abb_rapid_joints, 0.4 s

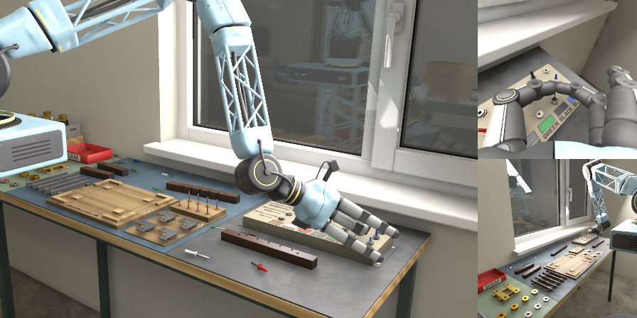R joints 29 61 -27 115 -9 -57 117, 570 -616 67, 61 -65 -46, -72 -69 0, 0, tips 0 -13 158, 30 99 175, 0 5 160, -30 95 177. Torso joints 513. Camera -449 -945 509, 80 53 -27, 55 -83 2
MoveAbsJ [29.3,61.2,-26.6,114.6,-8.6,-56.9,116.8], vmax, fine, tool0;
g_MoveTo 0.0;
Set_thumb [0.0,-13.3,157.6];
Set_index [30.3,99.3,174.9];
Set_middle [0.0,5.3,160.0];
Set_ring [-30.3,94.8,176.5];
Set_torso [513.0];

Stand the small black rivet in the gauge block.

MoveAbsJ [29.3,61.5,-26.4,115.1,-8.4,-57.6,116.6], vmax, fine, tool0;
Set_thumb [0.0,-8.2,154.3];
Set_index [30.3,99.1,175.0];
Set_middle [0.0,-0.3,157.5];
Set_ring [-30.3,94.5,176.7];
